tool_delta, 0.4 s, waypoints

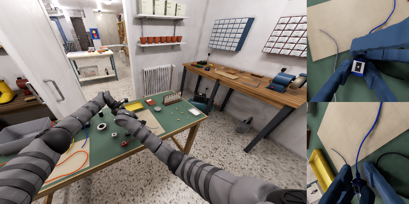R -135 566 556, 8 74 67, -4 67 -74, 22. L -176 562 563, 51 85 9, 0 11 -99, 24. Camera 594, 0 58 82, 100 0 0

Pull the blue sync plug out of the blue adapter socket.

R500500500500500500481 L500500500500500500477
